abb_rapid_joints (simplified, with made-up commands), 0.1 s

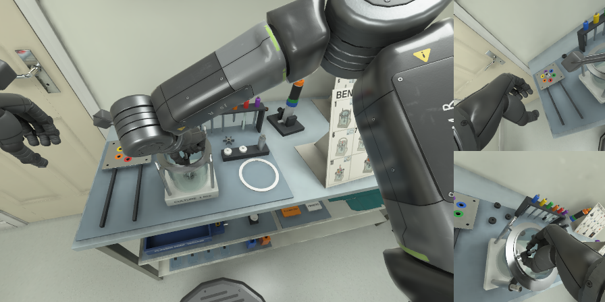R joints 129 3 -114 105 -94 84 -52, 452 16 935, 1 0 -100, 87 -50 1, 6, tips 15 32 124, 15 62 125, 7 44 66, -10 42 59, -22 41 53. L joints 108 64 -67 128 80 -100 66, 414 248 1057, 0 0 -100, -100 -9 0, 39, tips 15 -20 125, 21 -74 126, 4 -74 125, -12 -75 122, -27 -77 109. Torso joints 217. Base. Head -13 41. Camera 132 -16 1301, 65 -16 -74, -22 -98 3
T_ROB_R: MoveAbsJ [128.7,2.7,-114.3,105.2,-94.1,83.9,-51.7], v10, fine, tool0;
T_ROB_R: g_MoveTo 5.7;
T_ROB_R: Set_thumb [15.5,32.3,124.1];
T_ROB_R: Set_index [15.4,62.3,125.1];
T_ROB_R: Set_middle [6.9,43.7,65.9];
T_ROB_R: Set_ring [-9.9,41.7,58.6];
T_ROB_R: Set_little [-21.6,41.3,53.1];
T_ROB_L: MoveAbsJ [108.2,63.6,-66.9,128.4,80.1,-99.6,65.8], v10, fine, tool0;
T_ROB_L: g_MoveTo 39.3;
T_ROB_L: Set_thumb [14.9,-19.7,124.6];
T_ROB_L: Set_index [20.9,-73.9,125.7];
T_ROB_L: Set_middle [4.1,-74.1,125.0];
T_ROB_L: Set_ring [-12.4,-75.0,121.7];
T_ROB_L: Set_little [-27.3,-76.9,109.3];
Set_torso [216.8];
Set_base [0.0,0.0,0.0];
Set_head [-12.6,41.3];

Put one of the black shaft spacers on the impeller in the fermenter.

T_ROB_R: g_MoveTo 10.0;
T_ROB_R: Set_thumb [15.5,28.3,124.1];
T_ROB_R: Set_index [15.4,65.4,125.1];
T_ROB_R: Set_middle [6.8,43.8,66.2];
T_ROB_R: Set_ring [-9.9,41.7,59.5];
T_ROB_R: Set_little [-21.2,40.7,53.8];
T_ROB_L: g_MoveTo 39.7;
T_ROB_L: Set_thumb [15.0,-19.4,124.7];
T_ROB_L: Set_index [20.9,-74.1,125.7];
T_ROB_L: Set_middle [4.1,-74.3,125.1];
T_ROB_L: Set_ring [-12.4,-75.3,121.6];
T_ROB_L: Set_little [-27.3,-77.4,109.3];
Set_base [0.0,0.1,0.0];
Set_head [-12.5,41.3];
